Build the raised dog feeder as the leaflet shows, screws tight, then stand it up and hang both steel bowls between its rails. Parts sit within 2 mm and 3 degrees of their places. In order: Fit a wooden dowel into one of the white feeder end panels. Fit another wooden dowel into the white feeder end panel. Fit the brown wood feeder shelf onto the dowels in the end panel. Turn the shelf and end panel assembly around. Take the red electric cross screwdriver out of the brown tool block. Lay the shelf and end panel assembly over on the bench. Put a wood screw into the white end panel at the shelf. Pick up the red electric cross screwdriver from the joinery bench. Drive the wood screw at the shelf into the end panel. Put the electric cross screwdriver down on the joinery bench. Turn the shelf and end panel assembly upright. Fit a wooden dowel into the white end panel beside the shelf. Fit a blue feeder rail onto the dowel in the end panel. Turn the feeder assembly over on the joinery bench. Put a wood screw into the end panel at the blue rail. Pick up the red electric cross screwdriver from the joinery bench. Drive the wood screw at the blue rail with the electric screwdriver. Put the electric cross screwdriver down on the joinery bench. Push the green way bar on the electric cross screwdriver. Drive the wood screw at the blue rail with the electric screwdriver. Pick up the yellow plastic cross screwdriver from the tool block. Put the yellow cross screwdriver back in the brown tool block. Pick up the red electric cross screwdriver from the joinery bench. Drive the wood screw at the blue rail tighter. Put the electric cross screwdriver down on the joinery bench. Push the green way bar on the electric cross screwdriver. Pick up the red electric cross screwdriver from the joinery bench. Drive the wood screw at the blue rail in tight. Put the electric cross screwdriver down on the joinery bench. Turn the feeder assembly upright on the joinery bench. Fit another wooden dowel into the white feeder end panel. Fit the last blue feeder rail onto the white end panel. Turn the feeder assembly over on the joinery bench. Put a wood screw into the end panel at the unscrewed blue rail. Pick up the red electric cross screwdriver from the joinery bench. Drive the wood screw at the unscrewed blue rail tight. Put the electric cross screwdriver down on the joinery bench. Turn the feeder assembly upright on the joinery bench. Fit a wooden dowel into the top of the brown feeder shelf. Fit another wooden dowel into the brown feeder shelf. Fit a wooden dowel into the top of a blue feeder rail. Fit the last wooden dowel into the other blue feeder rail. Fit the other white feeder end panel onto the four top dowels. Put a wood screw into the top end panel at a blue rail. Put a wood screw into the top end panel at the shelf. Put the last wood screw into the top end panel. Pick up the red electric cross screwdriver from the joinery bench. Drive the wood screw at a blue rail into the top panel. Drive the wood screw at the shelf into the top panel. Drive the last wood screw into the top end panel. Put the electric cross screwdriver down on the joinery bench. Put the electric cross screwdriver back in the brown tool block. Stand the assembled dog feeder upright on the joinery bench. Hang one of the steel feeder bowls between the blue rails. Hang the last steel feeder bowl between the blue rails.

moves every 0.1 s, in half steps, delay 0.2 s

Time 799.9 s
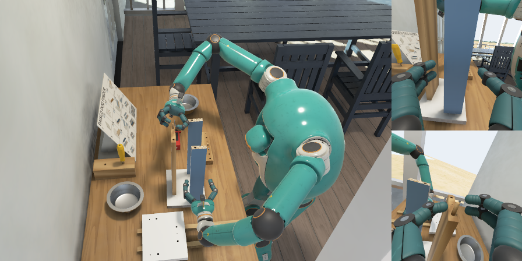C543 R483725500497500400408461503028t500476629i512521630m488521631e527693612 L511773466486497599599497514080t500549645i512452647m488453646e558715386

R501498519
R502494523
R503490528
R501484529
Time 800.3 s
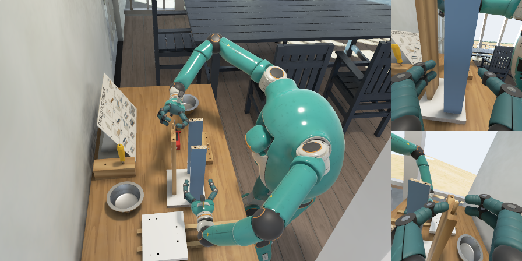C543 R483724502497500400408461503026t500478629i512521630m488521631e529693613 L511773466486497599599497514080t500549645i512452647m488453646e558715386

R503480528t500499500
R501480522
R499486516
R499494508
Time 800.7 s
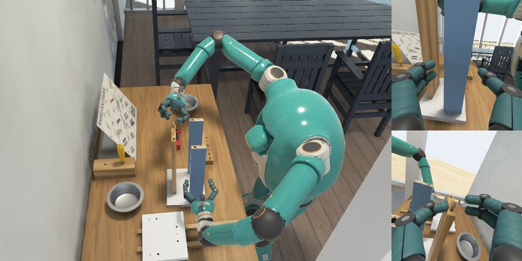C543 R484721508497500400408461503027t500477629i512521630m488521631e532691617 L511773466486497599599497514080t500549645i512452647m488453646e558715386

hold
Rt500501500
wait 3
R500490500
R500476500
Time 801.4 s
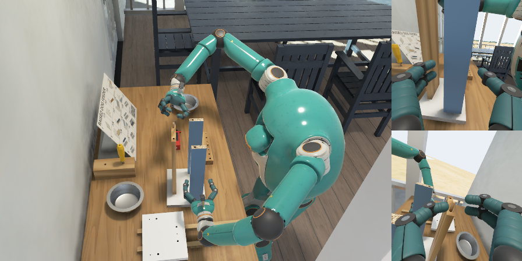C543 R484719510497500400408461503026t500478629i512521630m488521631e534690618 L511773466486497599599497514080t500549645i512452647m488453646e558715386

R502462493502502499500e509474498
R509456481506504498500e512464496
R524462452514510492500e513456491
R540476423523518488500
